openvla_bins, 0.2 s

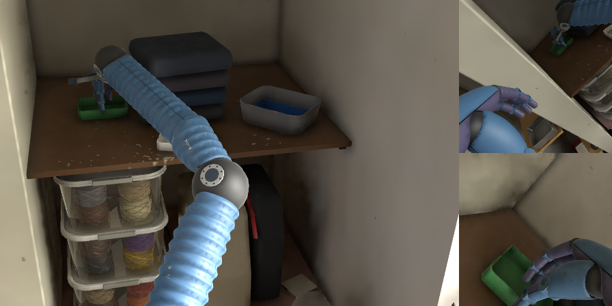R -360 -140 1686, -13 71 69, -27 -69 67, 27, tips 15 20 145, 23 61 142, 6 62 142, -11 62 137. L -491 -83 1107, -2 89 46, 24 46 -86, 116, tips 15 27 139, 23 -111 142, 6 -111 142, -10 -112 137. Camera 718, 2 -88 -47

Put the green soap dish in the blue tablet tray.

128 136 132 128 128 128 43 128 130 128 128 126 128 128 126 128 128 126 128 128 128 128 128 128 128 255 128 128 128 128 128 128 128 128 128 128 128 128
